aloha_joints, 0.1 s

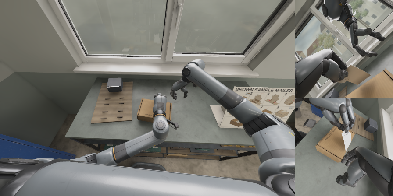R joints 44 45 -42 96 73 -89 -33, 561 -178 1024, -12 -37 -92, 15 91 -39, 44, tips 17 17 123, 26 77 125, 6 77 125, -15 77 121. L joints 7 11 -60 100 -69 -67 76, 507 -37 1046, 72 12 -69, -70 5 -72, 0, tips 17 -39 123, 24 -51 124, 6 -52 125, -12 -46 121. Torso joints 797. Base. Head 5 52. Camera 125 6 1545, 61 5 -79, 9 -100 0
[0.128, 0.198, -1.039, 1.740, -1.212, -1.167, 1.333, 0.00, 0.017, -0.039, 0.123, 0.024, -0.051, 0.124, 0.006, -0.052, 0.125, -0.012, -0.046, 0.121, 0.770, 0.791, -0.726, 1.669, 1.275, -1.547, -0.574, 0.46, 0.017, 0.017, 0.123, 0.026, 0.077, 0.125, 0.006, 0.077, 0.125, -0.015, 0.077, 0.121, 0.797, 0.000, 0.000, 0.000, 0.088, 0.907]

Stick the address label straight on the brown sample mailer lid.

[0.118, 0.180, -1.049, 1.702, -1.241, -1.198, 1.356, 0.00, 0.018, -0.046, 0.120, 0.023, -0.045, 0.122, 0.006, -0.049, 0.123, -0.013, -0.046, 0.121, 0.770, 0.790, -0.727, 1.670, 1.274, -1.547, -0.573, 0.45, 0.017, 0.017, 0.123, 0.026, 0.076, 0.125, 0.006, 0.078, 0.125, -0.015, 0.078, 0.121, 0.797, 0.000, 0.000, 0.000, 0.089, 0.907]
